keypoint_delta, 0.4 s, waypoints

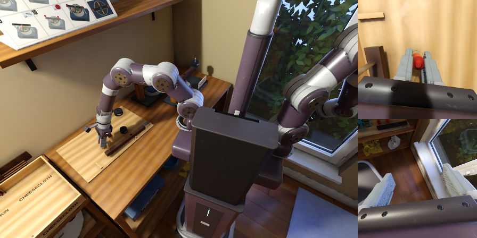R 566 596 628, -14 73 67, 72 -38 58, 94. L -444 797 602, -31 93 -22, -61 -1 79, 21. Base. Camera 848, -1 71 70, 100 2 0

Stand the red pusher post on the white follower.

R501500499500500501500500501 L531439528510499491481499523 B500500500
